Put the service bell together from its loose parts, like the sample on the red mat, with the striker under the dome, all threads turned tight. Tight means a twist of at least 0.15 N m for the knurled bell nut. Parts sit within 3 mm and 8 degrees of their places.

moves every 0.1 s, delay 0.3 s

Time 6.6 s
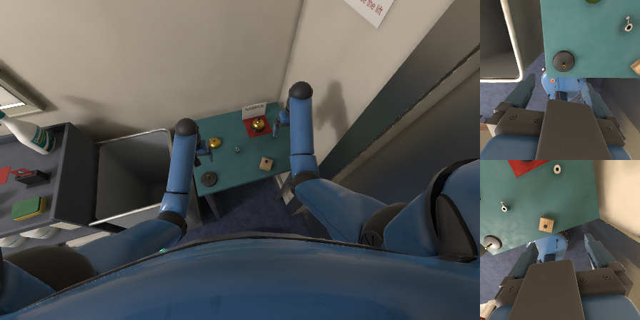C562 R550673375500600500599500512094e551638298 L454688346500600500599500512094e447646268

hold
B502500505
B506499517
B513498532
B519497547
B523496558
B525496565
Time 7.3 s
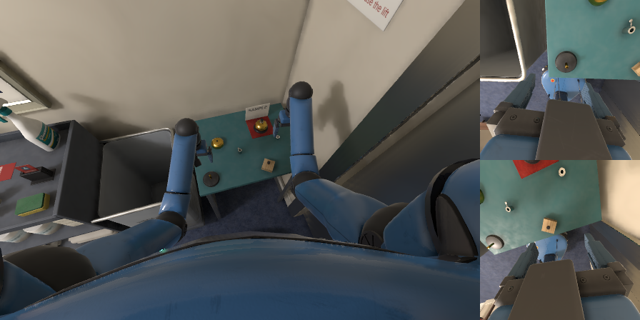C561 R550673375500600500599500512094e552638298 L453687347500600500599500512094e447646269

B526497567
B525497565
B523497559
B519497549
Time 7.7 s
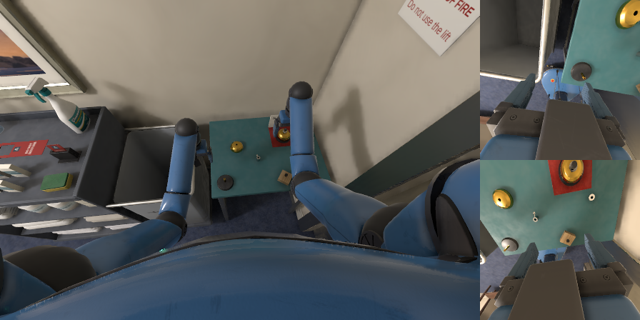C562 R550674375500600500599500512094e553638295 L453688346500600500599500512094e448646268

B513498536
B507499519
hold
hold
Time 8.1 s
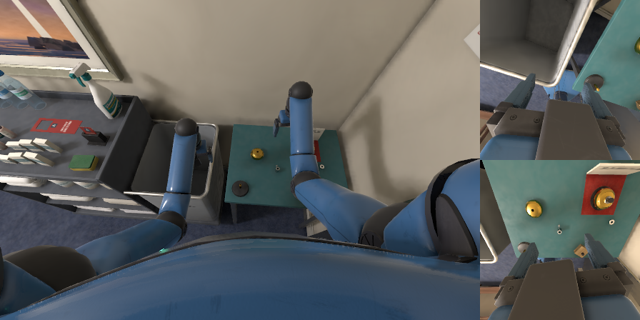C562 R551674375500600500599500512094e553638296 L454688346500600500599500512094e448646268

hold
hold
hold
hold
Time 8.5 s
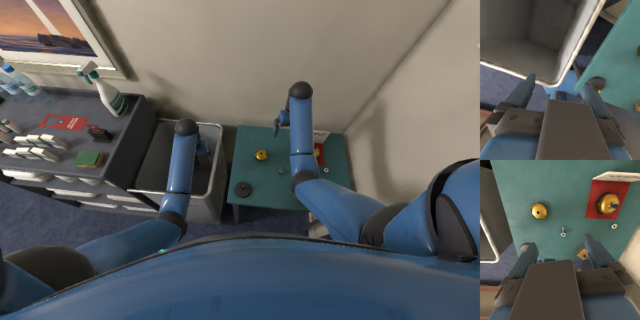C562 R550673375500600500599500512094e551638298 L453688346500600500599500512094e447646268

R500502501 L500502501
R500508499e500508500 L500508499e500509500
R500516498e500518500 L500516499e500518500
R500523499e500522500 L500523499e500522500
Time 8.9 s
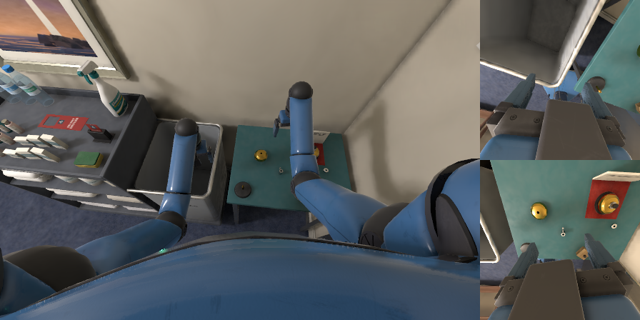C562 R551674375500600500599500512094e551638298 L454688346500600500599500512094e448646268

R500525501e500521499 L500525500e500521499
R500523501e500520499 L500523500e500520499
R500520500e500520500 L500520500e500520500
R500517499e500520500 L500517500e500520501
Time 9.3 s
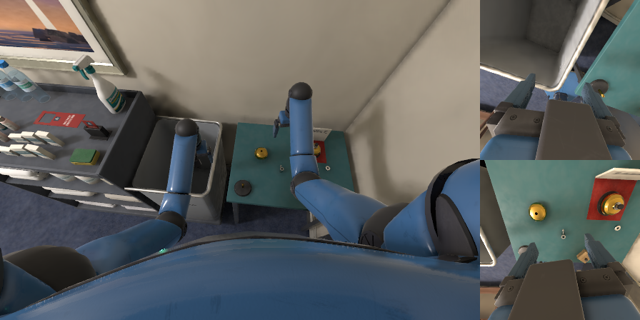C562 R550675375500600500599500512094e551637298 L453689346500600500599500512094e447645269

R500511499e500518502 L500512500e500519502
hold
hold
R500500500
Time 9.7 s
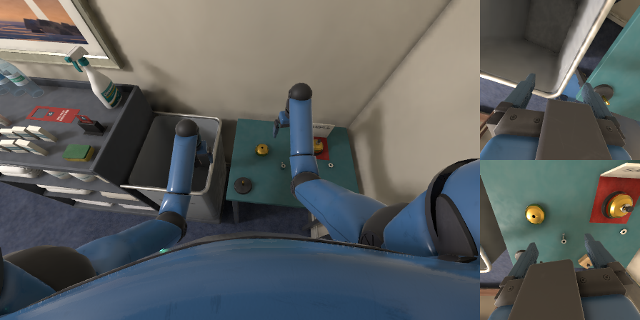C562 R550675375500600500599500512094e551637298 L454689346500600500599500512094e447645268

hold
hold
R501502495500500500460 L497500504
R501506489500500500460 L494500510
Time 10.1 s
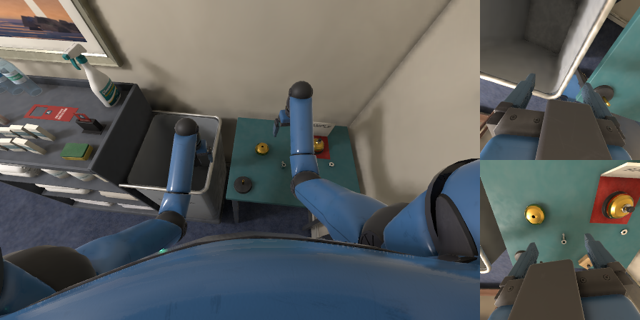C562 R550673375500600500599500512094e551638298 L454687346500600500599500512094e447646268

R502511481500500500460 L491500518
R503517473500500500460 L488500522
R504525468500500500463 L490500518
R504532467 L494500510
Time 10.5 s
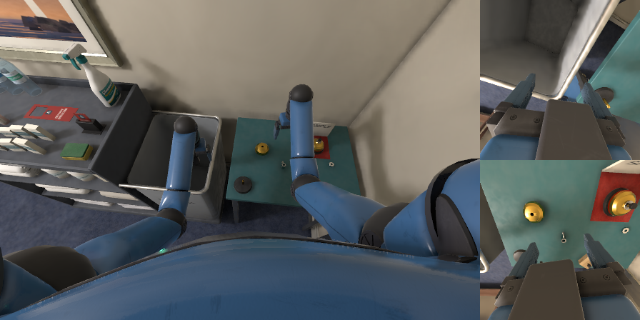C562 R551675372500600500599500512084e551639296 L452688349500600500599500512094e447645270

R503536472 L497500504
R502537479
R501534488
R500528495
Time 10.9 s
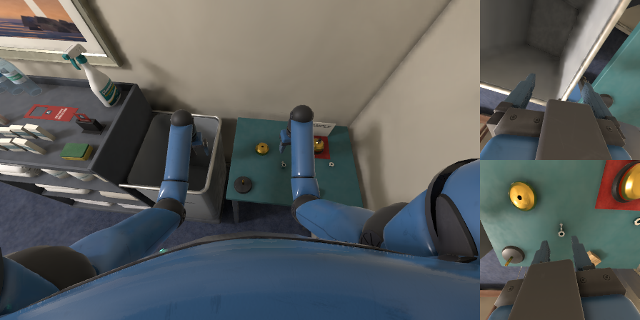C562 R553687358500600500599500512040e552646282 L448688356500600500599500512094e446642277

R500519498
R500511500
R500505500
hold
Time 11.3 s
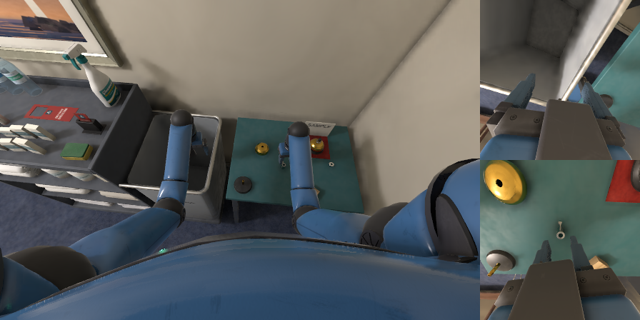C562 R553701354500600500599500512040e552649274 L448688356500600500599500512094e446642277

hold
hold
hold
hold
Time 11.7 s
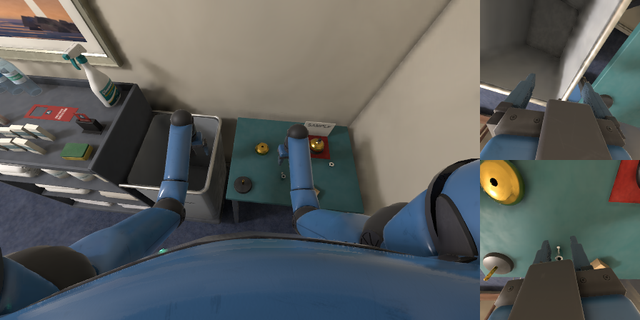C562 R553703354500600500599500512040e552649274 L448688356500600500599500512094e446642277

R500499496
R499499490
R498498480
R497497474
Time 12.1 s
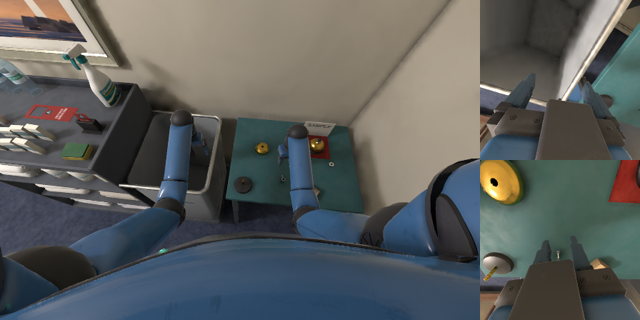C562 R553703353500600500599500512040e552649274 L448688356500600500599500512094e446642277

R497497473
R497498476
R498499483
R499499491
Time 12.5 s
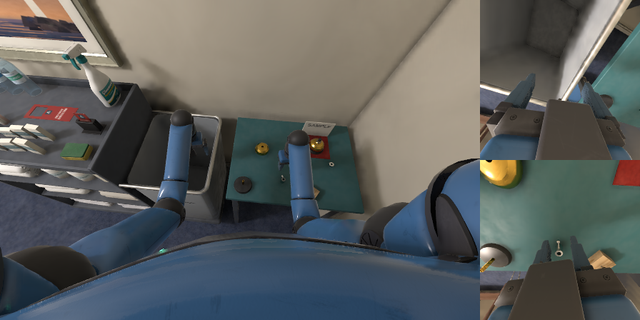C562 R552702345500600500599500512040e552650266 L448688356500600500599500512094e446642277

R500500496
hold
R500500500
hold
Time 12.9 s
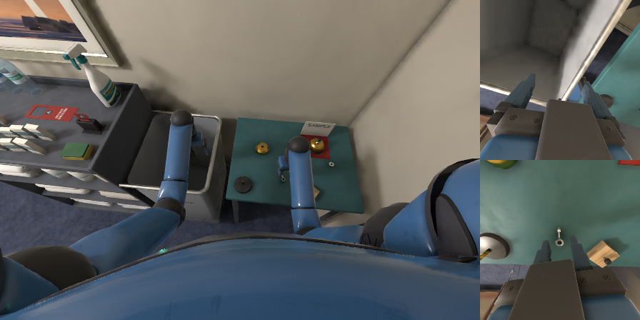C562 R551701338500600500599500512040e552651259 L448688356500600500599500512094e446642277

hold
R499503497
R499507493
R499513491
R499518491
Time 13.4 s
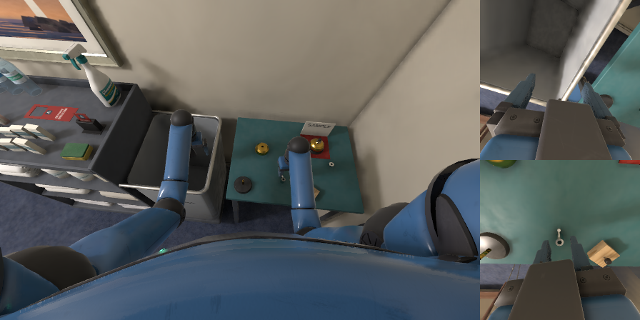C562 R551702338500600500599500512040e552651259 L448688356500600500599500512094e446642277

R499521494
R500520498
R500515500
R500510500
